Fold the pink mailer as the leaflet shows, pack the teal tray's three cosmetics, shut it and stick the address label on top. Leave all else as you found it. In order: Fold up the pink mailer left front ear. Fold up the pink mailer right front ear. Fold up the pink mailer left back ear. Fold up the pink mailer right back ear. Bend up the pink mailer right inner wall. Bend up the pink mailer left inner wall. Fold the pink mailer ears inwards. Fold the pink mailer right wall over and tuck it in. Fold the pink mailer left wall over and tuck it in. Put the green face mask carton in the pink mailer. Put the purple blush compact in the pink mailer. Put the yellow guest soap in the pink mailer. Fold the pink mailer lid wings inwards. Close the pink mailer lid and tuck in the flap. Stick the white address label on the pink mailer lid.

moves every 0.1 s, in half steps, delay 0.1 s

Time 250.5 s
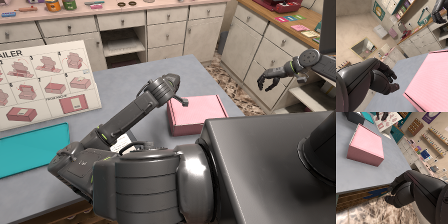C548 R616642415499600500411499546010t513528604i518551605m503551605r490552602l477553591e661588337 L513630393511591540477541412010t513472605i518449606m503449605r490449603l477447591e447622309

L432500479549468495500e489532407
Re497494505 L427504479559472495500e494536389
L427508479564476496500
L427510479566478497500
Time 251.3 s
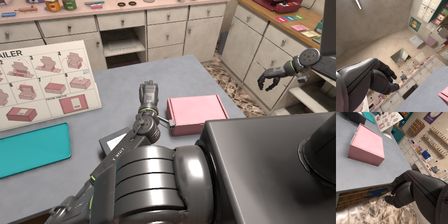C548 R616641415500600500411500545010t513528604i518551605m503551605r490552602l477553591e661587337 L493628389499557582501582443010t513472605i518449606m503449605r490449603l477447591e450634279

hold
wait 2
R499498497
R499498497 L498500496
R500496493 L498502496
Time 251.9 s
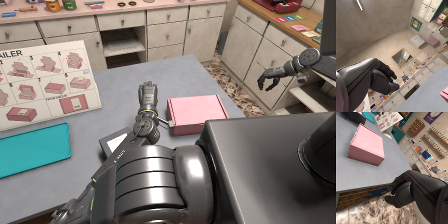C548 R616642415500600500411500545010t513528604i518551605m503551605r490552602l477553591e661587337 L492629389498556583501583444010t513472605i518449606m503449605r490449603l477447591e452635277

R498496492
L498500496
hold
hold
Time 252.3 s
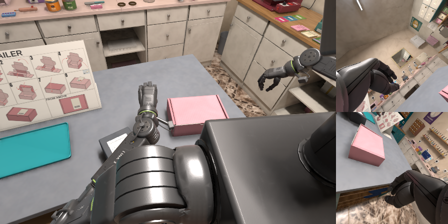C548 R616641415500600500411500545010t513528604i518551605m503551605r490552602l477553591e661587337 L492629389498556583501583444010t513472605i518449606m503449605r490449603l477447591e452635277

hold
B498498505
B493493516
B488486530
B482480543
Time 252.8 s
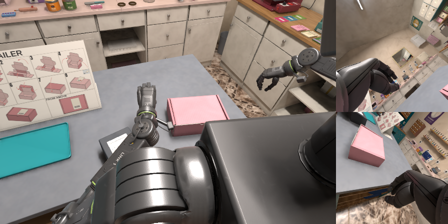C548 R614641415500600500410500544010t513528604i518551605m503551605r490552602l477553591e661587338 L491630387496556583503583444010t513472605i518449606m503449605r490449603l477447591e453635274

B478474554
B474470563
B472467570
B471465573
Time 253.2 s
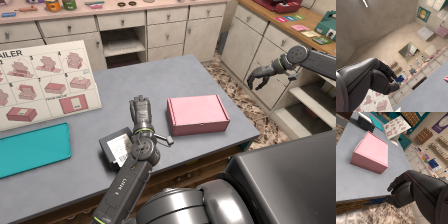C548 R602641415500600500404500529010t513528604i518551605m503551605r490552602l477553591e661587347 L485629368484556581511583445010t513472605i518449606m503449605r490449603l477447591e465635251

B471465573
B472467571
B475469565
L498500499 B478473557
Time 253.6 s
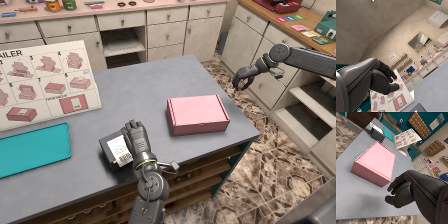C548 R585641413500600500400500507010t513528604i518551605m503551605r490552602l477553591e657587359 L481629341466556576523583449010t513472605i518449606m503449605r490449603l477447591e487635222

B481478546
R498498499 B486485534
B492491520
hold
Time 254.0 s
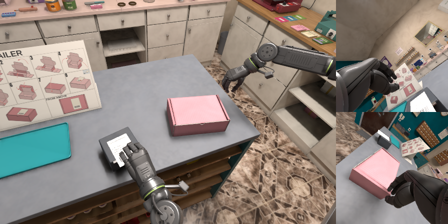C548 R575641410500600500400500493010t513528604i518551605m503551605r490552602l477553591e653587367 L482629324456556570530583453010t513472605i518449606m503449605r490449603l477447591e505635207

hold
hold
hold
hold
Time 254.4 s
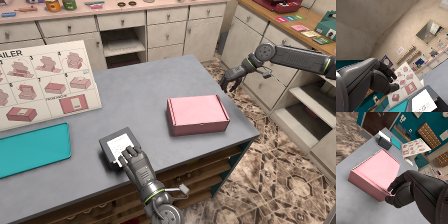C548 R573641409500600500400500492010t513528604i518551605m503551605r490552602l477553591e653587367 L482630323455556569531583453010t513472605i518449606m503449605r490449603l477447591e506635206

hold
hold
hold
L496522499m500499500r500499500l500499500
